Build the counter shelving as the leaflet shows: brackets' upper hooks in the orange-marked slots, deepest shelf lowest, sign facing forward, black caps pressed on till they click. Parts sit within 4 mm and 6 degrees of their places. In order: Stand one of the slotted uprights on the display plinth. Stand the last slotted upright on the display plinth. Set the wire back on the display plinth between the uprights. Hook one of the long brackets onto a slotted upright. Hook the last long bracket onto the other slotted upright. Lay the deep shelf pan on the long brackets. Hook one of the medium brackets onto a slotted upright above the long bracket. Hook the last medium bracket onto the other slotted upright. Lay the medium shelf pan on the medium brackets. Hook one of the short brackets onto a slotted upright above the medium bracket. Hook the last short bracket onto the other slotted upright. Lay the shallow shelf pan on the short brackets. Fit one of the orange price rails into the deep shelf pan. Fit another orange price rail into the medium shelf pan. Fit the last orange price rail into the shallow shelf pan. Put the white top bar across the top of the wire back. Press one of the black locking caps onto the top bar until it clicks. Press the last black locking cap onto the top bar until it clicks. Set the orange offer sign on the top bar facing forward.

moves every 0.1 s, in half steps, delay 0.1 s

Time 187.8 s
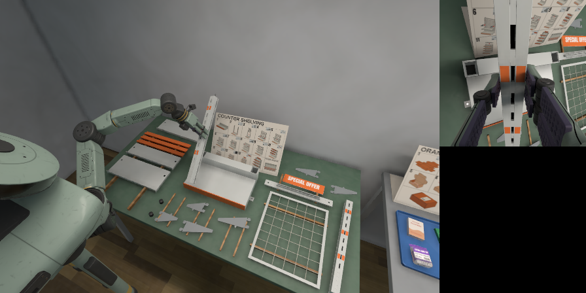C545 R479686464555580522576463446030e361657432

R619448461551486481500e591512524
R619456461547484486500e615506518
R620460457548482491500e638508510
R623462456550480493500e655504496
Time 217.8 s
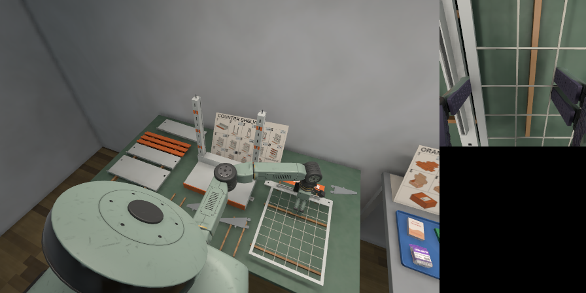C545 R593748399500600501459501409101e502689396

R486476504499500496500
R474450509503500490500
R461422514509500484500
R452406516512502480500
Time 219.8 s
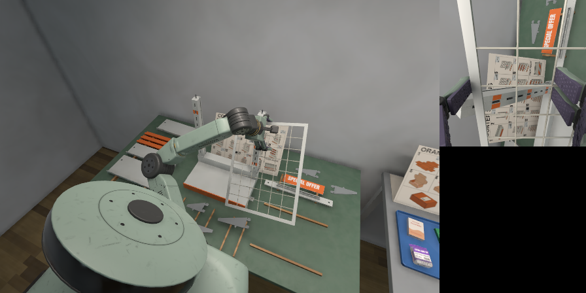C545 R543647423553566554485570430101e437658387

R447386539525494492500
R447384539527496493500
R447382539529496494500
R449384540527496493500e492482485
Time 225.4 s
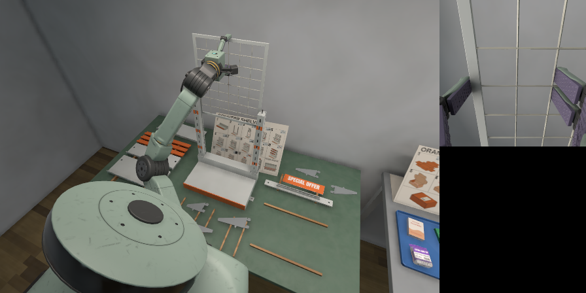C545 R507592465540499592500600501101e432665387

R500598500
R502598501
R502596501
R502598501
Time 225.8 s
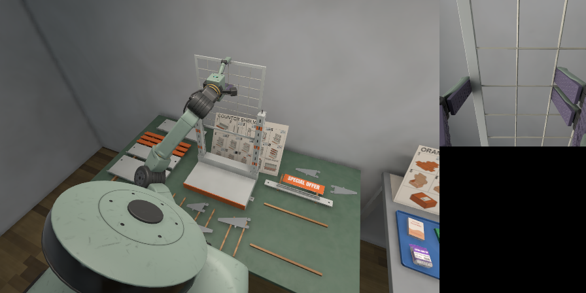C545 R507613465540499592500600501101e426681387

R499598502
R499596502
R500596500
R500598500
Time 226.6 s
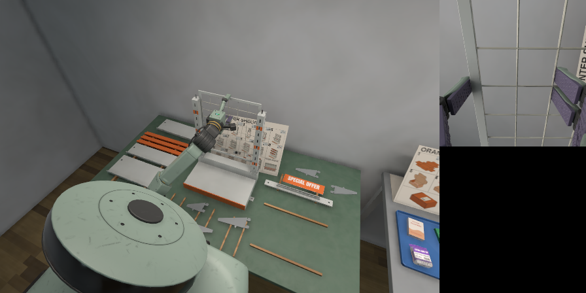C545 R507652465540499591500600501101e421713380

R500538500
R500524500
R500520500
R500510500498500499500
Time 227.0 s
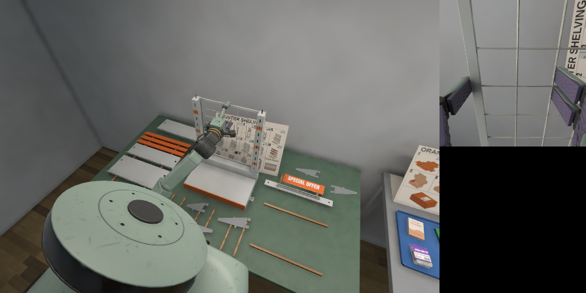C545 R507659465541500591500600501101e421718378

hold
hold
R501500498499500502512
hold
hold
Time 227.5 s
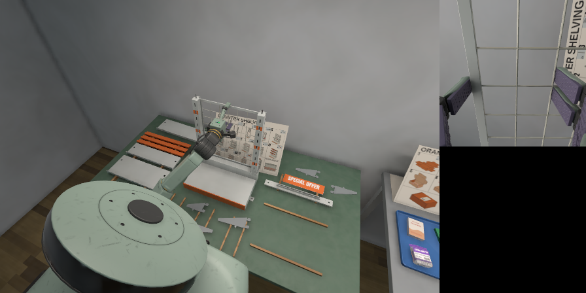C545 R507659465540500591500600501102e421718378

R500500500498500499500
R499502502
hold
R496500493
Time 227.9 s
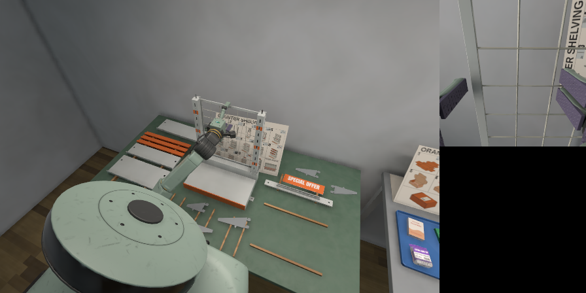C545 R507659465540500591500600500113e421718378

R491500481
R486500467
R482500460
R482500462
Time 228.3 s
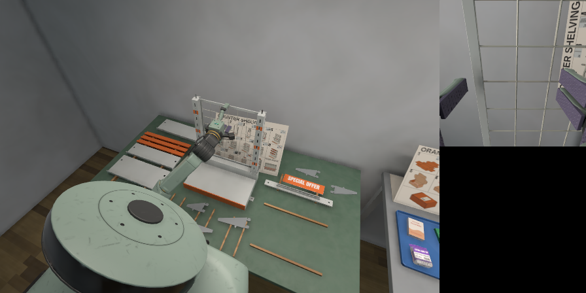C545 R505659460541500591500600500113e418720376

R485500471
R493500481
hold
hold
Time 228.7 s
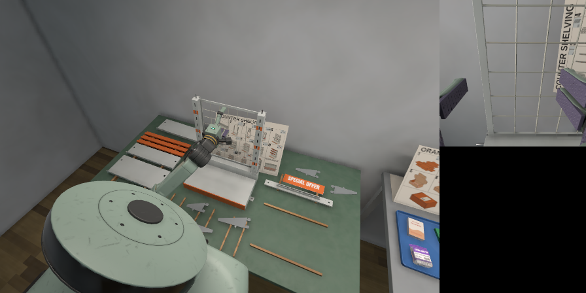C545 R502659455541500591500600500113e416721373

hold
B500501500
B499505500
B497510500
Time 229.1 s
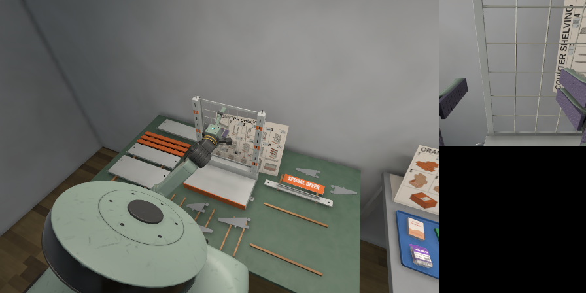C545 R502660455540500591500600500113e415721374

B495516500
B494521500
B493525500
B492530500
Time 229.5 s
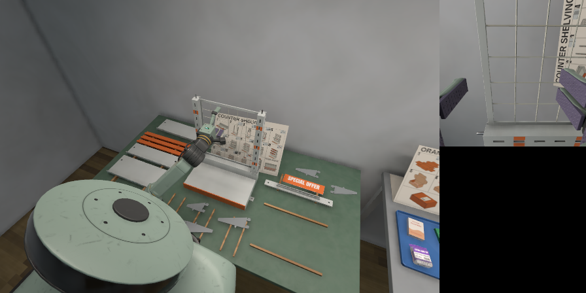C545 R493660456540500591500600500113e407720375

B491534500
B490537500
B490539500
B489542500
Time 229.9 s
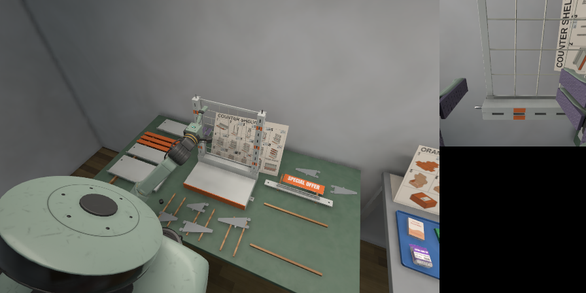C545 R478659459540500591500600500113e391721378

B488543500
B488545500
B488544500
B488544500
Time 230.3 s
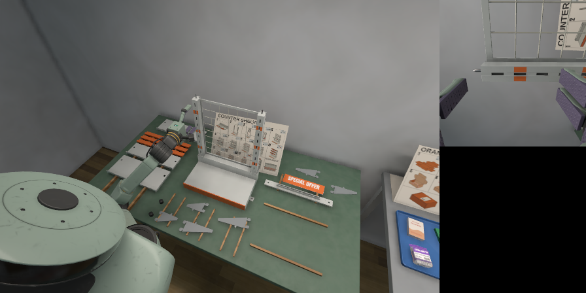C545 R459659462540500591500600500113e373721381

B489542500
B489541500
B490538500
B490536500
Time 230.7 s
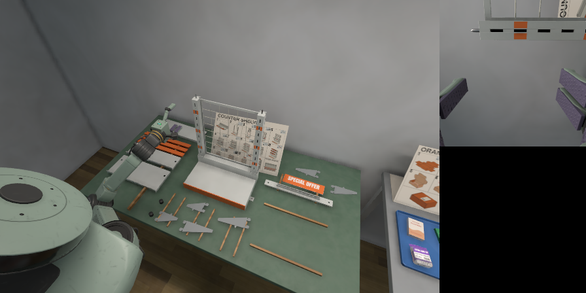C545 R441660465541500591500600500113e355721384

B491532500
B493527500
B494523500
B495518500
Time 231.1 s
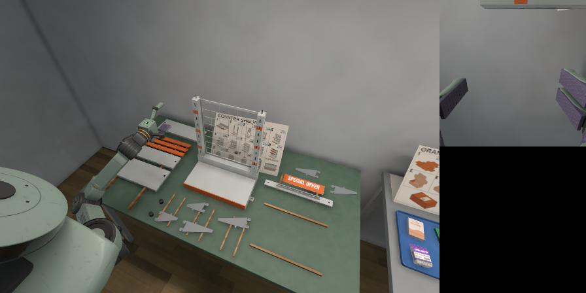C545 R429659467541500591500600500113e343721386

B496513500
B498507500
hold
hold
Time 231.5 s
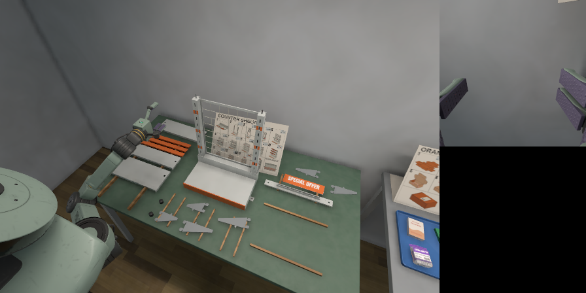C545 R425660468541500591500600500113e339721386

hold
hold
hold
R511510491499502510460
R523522477498506522460
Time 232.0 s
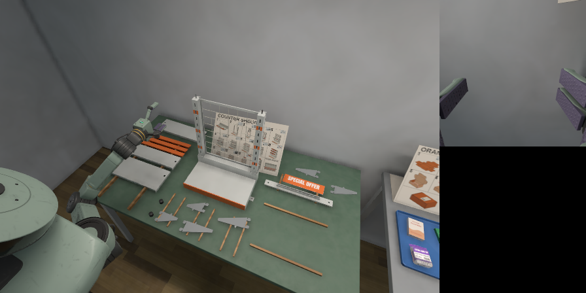C545 R426660468541501591499600500113e339720386

R532532467497508532460
R541542459497510541460
R554554449496514553460
R565564439495520563466
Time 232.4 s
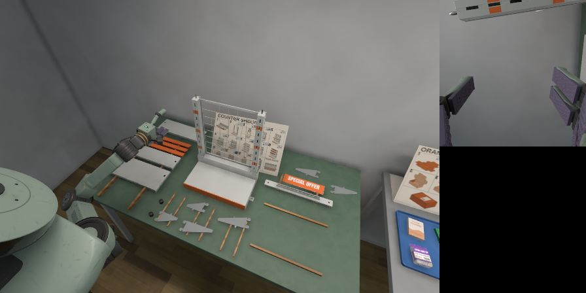C545 R433667460544513589474597499091e335711386

R571570433493522569500
R571572431493524569500
R571572431493526569500
R570572430493528569500
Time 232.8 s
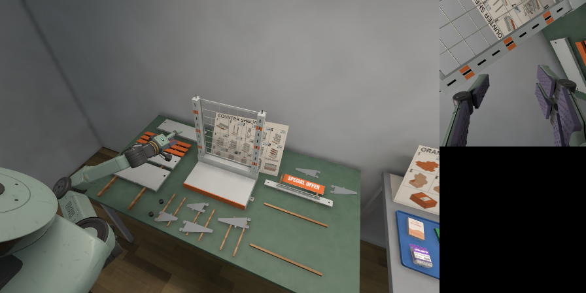C545 R448682446545538581432573504061e338691392

R570572428492530566500
R570572430490532564500e579424545
R571572431489538561500
R570570430488542559500
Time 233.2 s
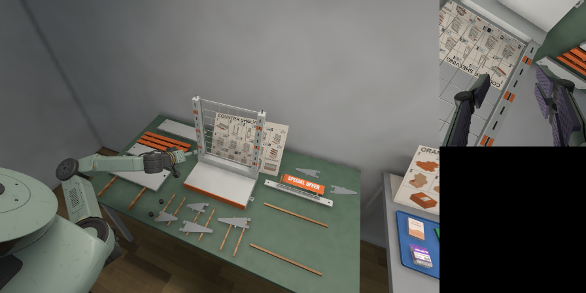C545 R462697431538562569408534520061e353674401

R570570428487548554500
R570570428486552550500
R572572429485556546500e598494530
R572570429482556543500e600506528
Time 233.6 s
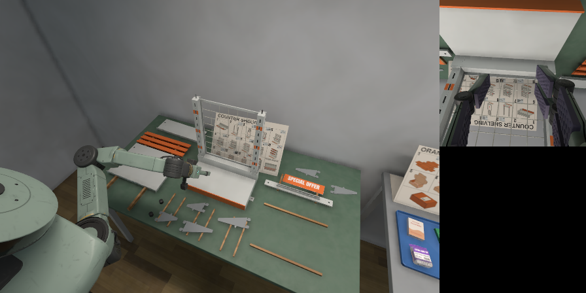C545 R477712416530581550414501551061e373667407

R570570428481558538500e599518524
R568568428481558536500
R568568430480560534500
R567568432479560531500
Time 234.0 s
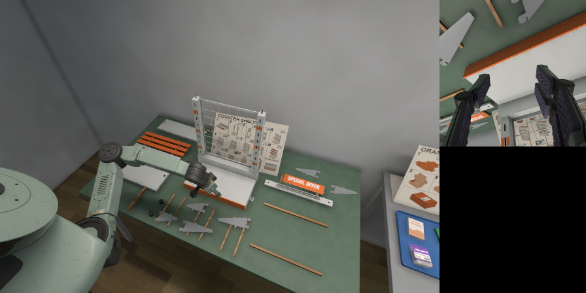C545 R492727401521594527444489582061e396671411

R562562436479556529500
R556554443482550526500
R547544453484542518500
R533536464488532513500
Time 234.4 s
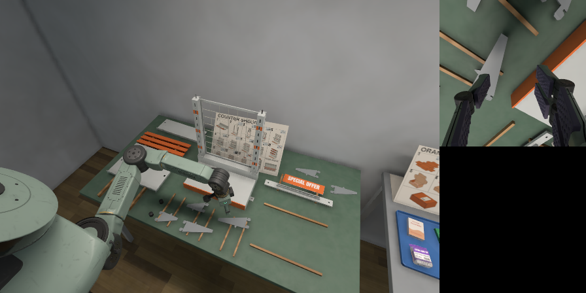C545 R505740388507599508482494598061e416678410

R524526474491524510500
R521520479493518509500
R514512487495512505500
hold
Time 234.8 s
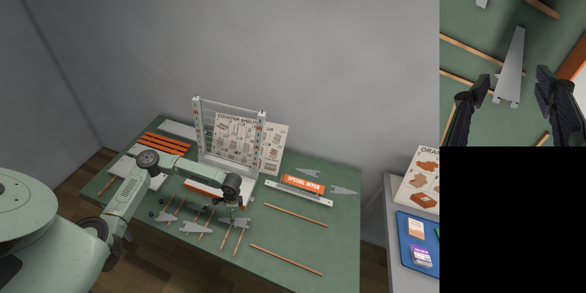C545 R510745383500600500499500600061e423681409

hold
hold
R499520504
R496540505502498501500
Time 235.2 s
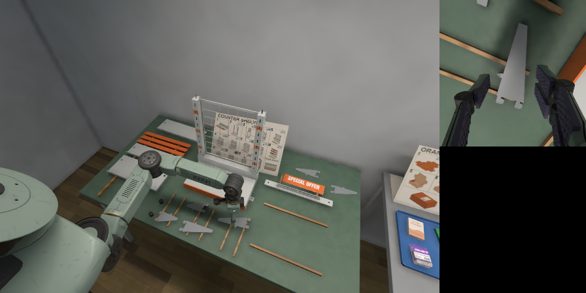C545 R510746383500600500500500600061e423682409

R496548505
R498544501
R499534502
R500528500
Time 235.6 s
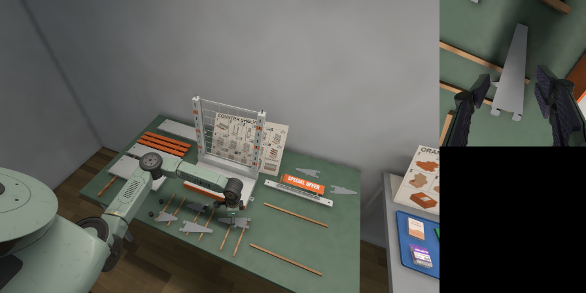C545 R509755384500600500499500600061e423686409

R500516500
hold
hold
R500498500501500498465
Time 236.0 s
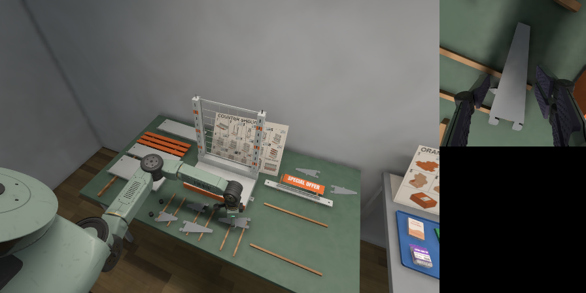C545 R509758384500600500499499600061e423687409

hold
R500500500
hold
hold
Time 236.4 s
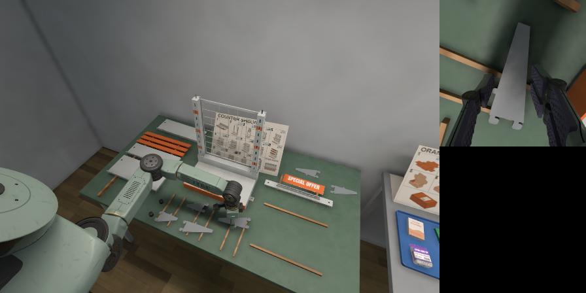C545 R509758383501600501499499600042e423687409

hold
hold
hold
hold
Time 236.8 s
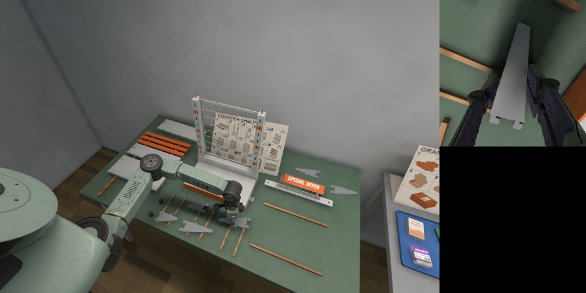C545 R509758383501600501499499600038e423687409

hold
R499500502
R499488502
R500474500
R501456498
R501448498
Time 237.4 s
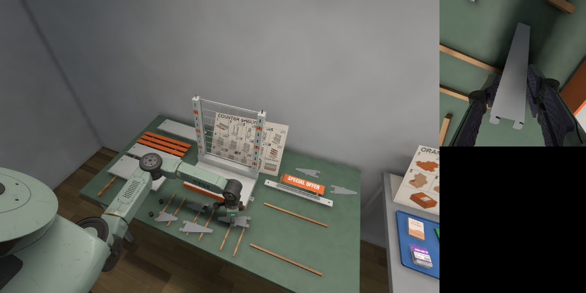C545 R509753384501600501499499600038e422685409

R500454500
R500466500
R500482500
hold
